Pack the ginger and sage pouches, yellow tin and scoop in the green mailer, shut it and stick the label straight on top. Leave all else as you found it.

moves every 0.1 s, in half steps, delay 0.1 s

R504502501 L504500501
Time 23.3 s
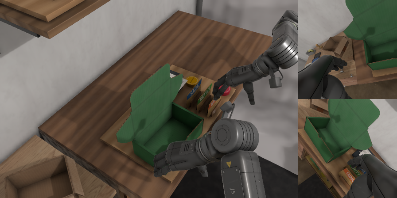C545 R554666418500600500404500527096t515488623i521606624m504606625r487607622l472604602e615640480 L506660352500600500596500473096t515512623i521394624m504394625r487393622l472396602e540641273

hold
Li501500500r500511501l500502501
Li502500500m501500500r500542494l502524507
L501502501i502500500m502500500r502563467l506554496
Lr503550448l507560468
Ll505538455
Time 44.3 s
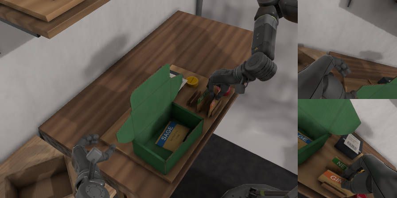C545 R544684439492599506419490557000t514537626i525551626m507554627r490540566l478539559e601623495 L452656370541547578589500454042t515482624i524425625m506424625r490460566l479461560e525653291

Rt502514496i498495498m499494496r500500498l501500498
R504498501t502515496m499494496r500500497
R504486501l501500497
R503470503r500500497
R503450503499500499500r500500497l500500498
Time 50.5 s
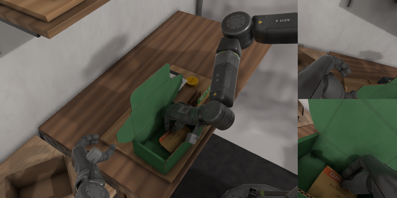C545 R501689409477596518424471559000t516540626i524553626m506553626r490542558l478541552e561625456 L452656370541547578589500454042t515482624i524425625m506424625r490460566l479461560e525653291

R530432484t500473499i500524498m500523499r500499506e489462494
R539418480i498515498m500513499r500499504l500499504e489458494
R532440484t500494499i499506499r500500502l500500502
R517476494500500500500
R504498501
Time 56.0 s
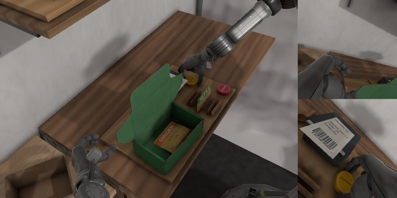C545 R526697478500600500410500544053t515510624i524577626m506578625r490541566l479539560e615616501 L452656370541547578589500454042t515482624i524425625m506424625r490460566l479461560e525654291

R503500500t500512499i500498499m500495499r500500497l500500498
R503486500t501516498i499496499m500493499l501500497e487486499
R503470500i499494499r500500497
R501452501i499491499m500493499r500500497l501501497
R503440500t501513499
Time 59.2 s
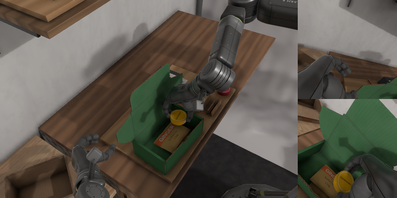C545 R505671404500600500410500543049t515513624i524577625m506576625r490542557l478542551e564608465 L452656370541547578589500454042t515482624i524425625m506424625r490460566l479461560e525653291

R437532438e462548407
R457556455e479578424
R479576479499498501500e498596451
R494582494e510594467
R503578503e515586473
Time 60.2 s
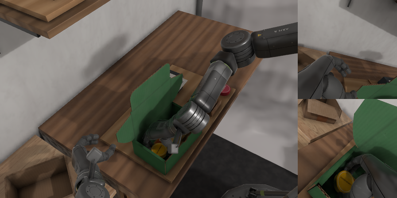C545 R490695390500600500409500542049t515513624i524577625m506576625r490542557l478542551e561636445 L452656370541547578589500454042t515482624i524425625m506424625r490460566l479461560e525653291

hold
hold
R504502501
hold
hold
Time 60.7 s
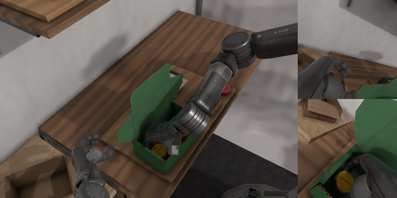C545 R490696390500600500409500542049t515513624i524577625m506576625r490542557l478542551e561636445 L452656370541547578589500454042t515482624i524425625m506424625r490460566l479461560e525653291

hold
hold
hold
hold
hold
hold
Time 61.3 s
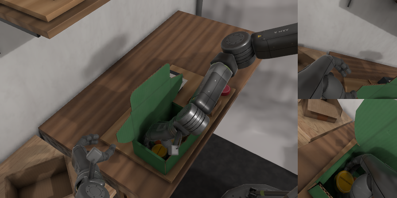C545 R490696390500600500409500542049t515513624i524577625m506576625r490542557l478542551e561636445 L452656370541547578589500453042t515482624i524425625m506424625r490460566l479461560e525653291

hold
R504502501
hold
hold
hold
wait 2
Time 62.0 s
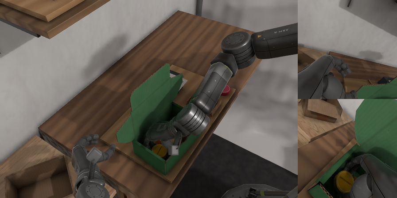C545 R490696390500600500409500542049t515513624i524577625m506576625r490542557l478542551e561636445 L452656370541547578589500454042t515482624i524425625m506424625r490460566l479461560e525653291

hold
hold
hold
hold
hold
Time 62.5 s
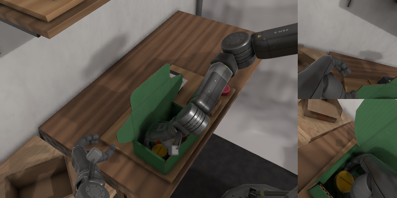C545 R490696390500600500409500542049t515513624i524577625m506576625r490542557l478542551e561636445 L452656370541547578589500454042t515482624i524425625m506424625r490460566l479461560e525653291

hold
hold
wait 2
R504500501t501508499i500496499m500496499
R504496501t500501500i500499500m500499500
R504480501t500499500i500501500m500501500
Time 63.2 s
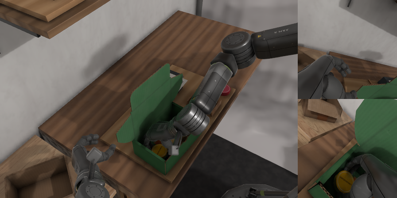C545 R490696390500600500409500542050t516512624i524577625m506576625r490542557l478542551e561636445 L452656370541547578589500454042t515482624i524425625m506424625r490460566l479461560e525653291

R504460501t500499500i500502500m500502500
R507434499t500498500i500502500m500503500
R511414497t500498500i500503500m500503500
R525400503501494501500t500494500i500508500m500508500r500499502l500499501e486450511
R544402512503488500500t500496500r500499504l500500503e495448531
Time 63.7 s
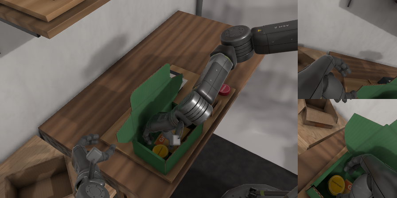C545 R491682390500600500409500542056t515509624i524580625m506580625r490542557l478542551e560632447 L452656370541547578589500453042t515482624i524425625m506424625r490460566l479461560e525653291

R571424530504478501500t500498500r500499503l500499503e512460559
R590446549504468501500m500502500r500499506l501497504e532474582
R593458566506462500500l501498504e548476594
R581456577506462500500r500499504l501499503e558470596
R564450586506466500500r500500502e566464593
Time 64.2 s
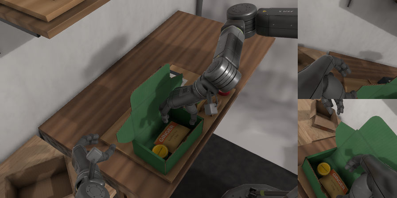C545 R509665400498600503402497519066t515506624i524587625m507587625r490540564l479539557e566622466 L452655370541547578589500453042t515482624i524425625m506424625r490460566l479461560e525654291

R552446593504468501500r500500502l500500502e576460591
R545442594503468500500
R545444597503468500500
R545440597504468501500
R543442596504468501500
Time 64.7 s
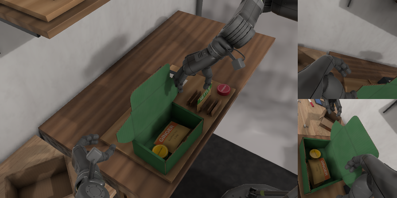C545 R521651423495600506400496491066t515506624i524587625m507587625r490540566l478539559e588613489 L452656370541547578589500453042t515482624i524425625m506424625r490460566l479461560e525653291

R525440595504466501500
R500442592506464500500
R456452577504466501500
R420466553504470501500e455484483
R400492531504472501500e425494471
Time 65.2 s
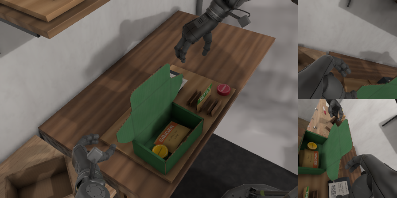C545 R520637444492599508407495463066t515506624i524587625m507587625r490540566l478539559e608606500 L452655370541547578589500454042t515482624i524425625m506424625r490460566l479461560e525653291

R398516518506470503500e413504463
R412546509506468503500
R431566505506468503500
R446580501506466503500
R452586498506466503500
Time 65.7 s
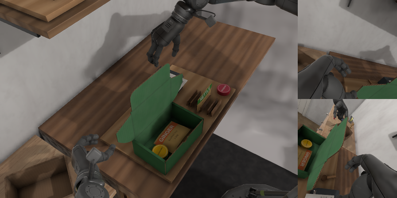C545 R497644447489599509420497440066t515506624i524587625m507587625r490540566l478539559e593609493 L452656370541547578589500454042t515482624i524425625m506424625r490460566l479461560e525654291

R456588496504466504500
R458586495504466504500
R458588495506466503500
R458586495506468503500
R458586495506468503500
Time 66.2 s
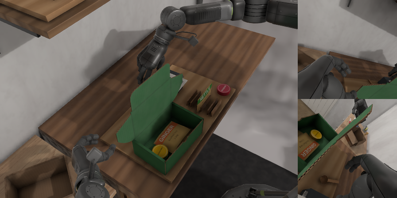C545 R484666446485598509441498420066t515506624i524587625m507587625r490540566l478539559e582620484 L452656370541547578589500454042t515482624i524425625m506424625r490460566l479461560e525654291

R459582496504468504500
R466570495503472503500
R476556496503478503500
R489532497503486503500
hold
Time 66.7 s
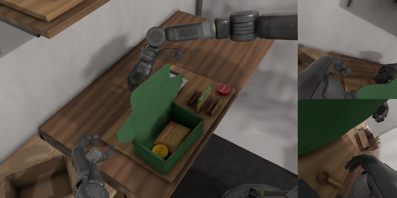C545 R475683445481598508461500408066t515506624i524587625m507587625r490540566l478539559e570628468 L452656370541547578589500454042t515482624i524425625m506424625r490460566l479461560e525654291

hold
hold
hold
hold
R506498500
hold
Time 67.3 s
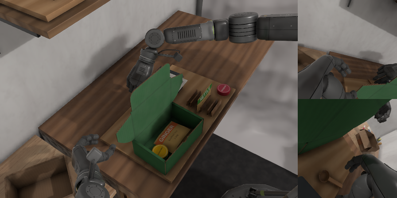C545 R474684445481598508462500408066t515506624i524587625m507587625r490540566l478539559e569629466 L452656370541547578589500454042t515482624i524425625m506424625r490460566l479461560e525654291

hold
hold
R504516496t500503500i500497500m500497500
R503534494500498500500t500505500i500495500m500495500
R503550491i500495500m500495500
R503552491500498500500t500504500i500495500m500495500
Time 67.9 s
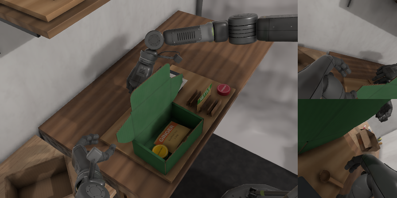C545 R474687445481598508462500407061t515509624i524584625m507584625r490540566l478539559e568630465 L452656370541547578589500454042t515482624i524425625m506424625r490460566l479461560e525654291

R506550494t500504500i500495500m500495500
R508540497t500504500i500495500m500495500
R510522498500500500500t500504500i500495500m500495500
Rt499504500i500495500m500495500
Rt499504500i500495500m500495500
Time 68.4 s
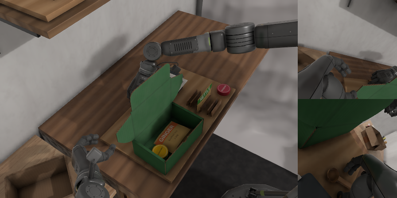C545 R473697444481598508463500407047t516515624i524576625m506576625r490540566l478539559e565633458 L452656370541547578589500453042t515482624i524425625m506424625r490460566l479461560e525654291

Rt500504500i500495500m500495500
Rt500505500i500495500m500495500
Rt500505500i500495500m500495500
Rt500505500i500495500m500495500
Rt500505500i500495500m500495500
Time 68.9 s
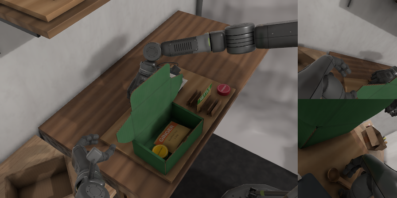C545 R473698444481598508463500407032t515521625i524568625m506568625r490540566l478539559e565633458 L452656370541547578589500454042t515482624i524425625m506424625r490460566l479461560e525654291

Rt500505500i500495500m500495500
Rt500505500i500494500m500495500
Rt500505500i500494500m500495500
Rt500505500i500494500m500495500
Rt500505500i500494500m500495500
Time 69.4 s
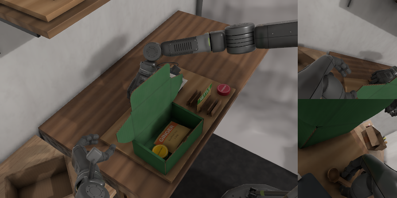C545 R473697444481598508463500407015t515529625i524559626m506560625r490540566l478539559e565633458 L452656370541547578589500454042t515482624i524425625m506424625r490460566l479461560e525654291

Rt500505500i500494500m500495500
Rt500501500i500494500m500495500
Rt500506498i499497499m500498499r500500499
Rt501512496i498496497m499497497r500500497l501501498
Rt502517495i498496497m499496497
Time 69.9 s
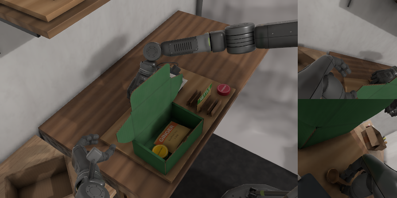C545 R473697443481598508463500407009t515530625i525554627m507555626r490540566l478539559e565633458 L452656370541547578589500454042t515482624i524425625m506424625r490460566l479461560e525654291

Rt502514495i498494497r500500497l501500497
R510496498t501513496i498492497m500494497r500500497l500500498
R510480498r500500497l500500498
R508462500r500500497l500500498e492476500
R506438500e492464509
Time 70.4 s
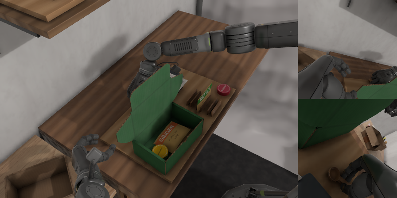C545 R474696444481598508463500407007t515534624i524555626m506556625r490540561l479540556e565633458 L452656370541547578589500453042t515482624i524425625m506424625r490460566l479461560e525654291

R506422500r500501497l500501498
R506408500
R506400500l500501498
R506412500r499501498l500501498
R507438499
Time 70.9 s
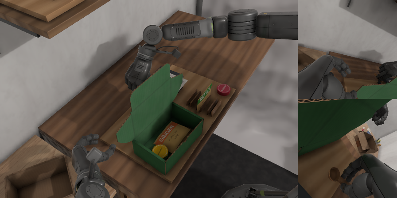C545 R473677444481598508463500407007t515534624i524555626m506556625r490541558l479541553e567625466 L452656370541547578589500453042t515482624i524425625m506424625r490460566l479461560e525654291

R506468500
Rr500502499
hold
hold
R523500511500508500500
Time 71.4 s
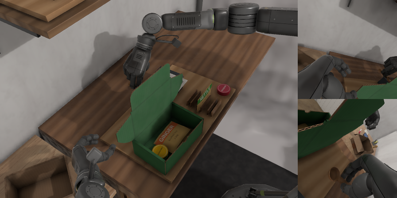C545 R473668444481598508463500407007t515534624i524555626m506556625r490543556l478541551e567621468 L452656370541547578589500454042t515482624i524425625m506424625r490460566l479461560e525654291

R541500524500516500500
R567502543501526501500e561504569
R585502550500534500500e581496580
R597496550499538501500e591494578
R597490541499540501500
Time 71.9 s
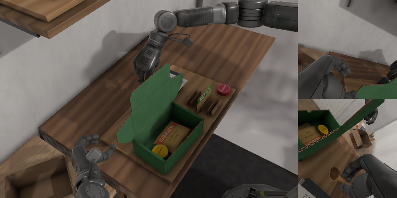C545 R484668451482598512449501414007t515534624i524555626m506556625r490543556l478541551e581622482 L452656370541547578589500453042t515482624i524425625m506424625r490460566l479461560e525654291

R595486532500540500500
R594482522499540499500
R592476515499540499500
R591474510499540499500
R585476502500540500500
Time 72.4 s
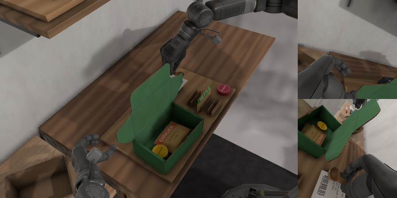C545 R507664458487598516423500436007t515534624i524555626m506556625r490543556l478541551e605618497 L452656370541547578589500453042t515482624i524425625m506424625r490460566l479461560e525653291

R579478491500540500500
R568482468499540499500
R557484447499540499500
R543490425499542499500
R529494411500542500500e411506474
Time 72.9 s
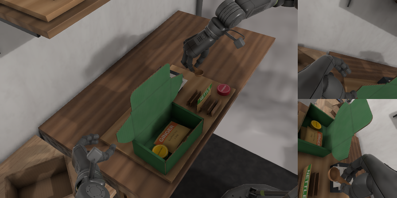C545 R525659453493598520406500466007t515534624i524555626m506556625r490543556l478541551e616616501 L452656370541547578589500453042t515482624i524425625m506424625r490460566l479461560e525653291

R509500402500542500500
R492506405500540500500
R469514414499540499500
R453520420500540500500
R437526424500540500500
